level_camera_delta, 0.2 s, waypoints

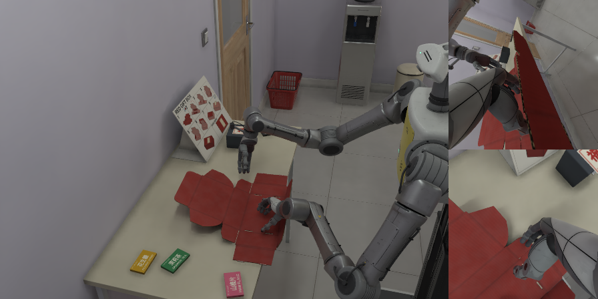R 30 1110 1526, -9 70 -71, -13 70 71, 54, tips 13 16 134, 25 86 135, 6 86 135, -11 87 131. L 105 1189 1283, -56 82 10, -6 9 -99, 78, tips 11 -4 134, 25 -98 136, 6 -99 135, -11 -99 131. Base. Camera 2064, -3 55 83, 100 5 0

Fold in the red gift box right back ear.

R469511518482514503499t500501500m500498500r500500500 L502509500500500501499t500500500i501501500m501500501r500500500 B500499500
